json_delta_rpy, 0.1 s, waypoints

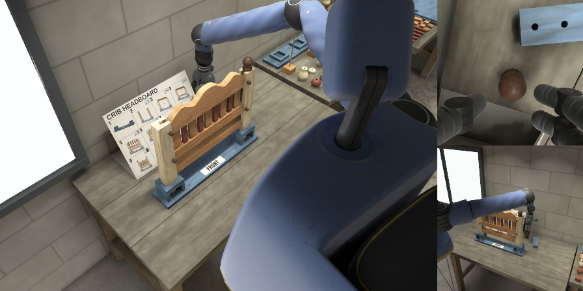R 945 -292 791, -3 6 -100, -91 -42 0, 48, tips 0 -36 176, 15 34 178, -15 34 178. Base. Camera -142 398 1889, 55 -39 -74, -58 -82 1

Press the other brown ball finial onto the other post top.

{"arm": {"position": {"x": 0.8, "y": -0.5, "z": 0.4}, "rotation": {"roll": -0.1, "pitch": -0.3, "yaw": -0.9}, "thumb": {"thumb_x": 0.0, "thumb_y": -0.7, "thumb_z": 0.6}, "index": {"index_x": 0.0, "index_y": 0.6, "index_z": -0.3}, "middle": {"middle_x": 0.0, "middle_y": 0.3, "middle_z": -0.1}}, "base": {"forward": 0.5, "left": -0.2, "turn_left": 0.0}}
